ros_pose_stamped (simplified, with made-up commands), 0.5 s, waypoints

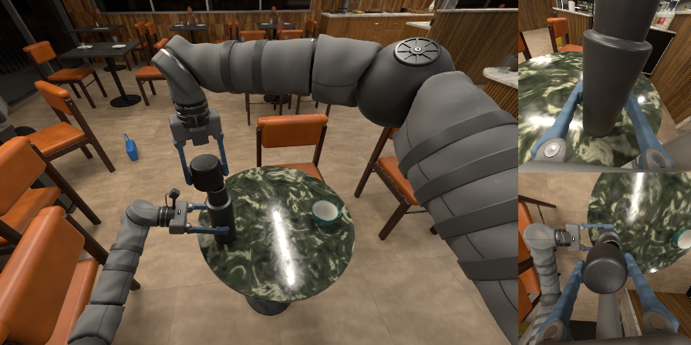R 490 164 320, 0 0 -100, 43 -90 0, 75. L 506 150 100, 20 -94 -26, -98 -21 0, 75. Camera 104 5 683, 74 5 -67, 7 -100 0
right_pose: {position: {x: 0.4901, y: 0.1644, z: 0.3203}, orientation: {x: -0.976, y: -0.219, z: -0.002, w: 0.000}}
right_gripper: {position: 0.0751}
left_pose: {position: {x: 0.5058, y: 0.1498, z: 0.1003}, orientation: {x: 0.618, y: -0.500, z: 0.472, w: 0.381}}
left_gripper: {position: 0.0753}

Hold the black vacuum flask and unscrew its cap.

right_pose: {position: {x: 0.4505, y: 0.1874, z: 0.3424}, orientation: {x: -0.980, y: -0.199, z: -0.001, w: 0.000}}
right_gripper: {position: 0.0654}
left_pose: {position: {x: 0.5663, y: 0.0808, z: 0.1289}, orientation: {x: 0.599, y: -0.551, z: 0.504, w: 0.290}}
left_gripper: {position: 0.0658}
